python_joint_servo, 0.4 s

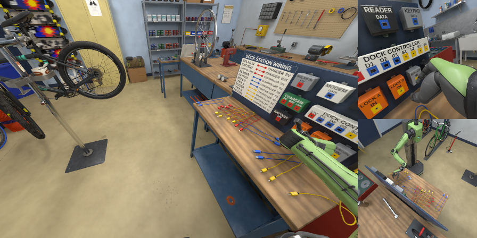R joints -1 68 90 -94 149, 400 -714 147, 44 -65 -61, -72 -67 19, 16, tips 15 25 125, 15 69 125, 6 43 74, -10 40 66. Torso joints 716. Base. Head -8 39. Camera 135 -13 602, 76 -11 -63, -15 -99 0
arm.servo_j([-0.014, 1.183, 1.571, -1.645, 2.593])
arm.gripper.move(0.016)
arm.move_thumb(0.015, 0.025, 0.125)
arm.move_index(0.015, 0.069, 0.125)
arm.move_middle(0.006, 0.043, 0.074)
arm.move_ring(-0.010, 0.040, 0.066)
torso.move(0.716)
base.move(0.000, 0.000, 0.000)
head.move(-0.148, 0.688)

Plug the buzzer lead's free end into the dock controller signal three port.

arm.servo_j([-0.265, 1.291, 1.580, -1.279, 2.743])
arm.move_ring(-0.010, 0.040, 0.065)
